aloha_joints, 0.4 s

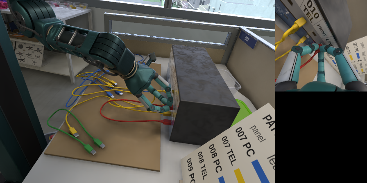R joints 28 10 83 43 -82 20, 560 -122 124, 79 -8 -61, 20 -90 39, 7, tips 0 -17 151, 3 2 150, -13 7 151. Torso joints 762. Base. Camera 474 -535 442, -2 82 -57, 100 7 7
[0.490, 0.168, 1.443, 0.752, -1.424, 0.350, 0.05, 0.000, -0.017, 0.151, 0.003, 0.002, 0.150, -0.013, 0.007, 0.151, 0.762, 0.000, 0.000, 0.000]

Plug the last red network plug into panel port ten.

[0.518, 0.149, 1.439, 0.768, -1.440, 0.270, 0.08, 0.000, -0.019, 0.150, 0.006, 0.003, 0.150, -0.014, 0.008, 0.151, 0.762, 0.000, 0.000, 0.000]
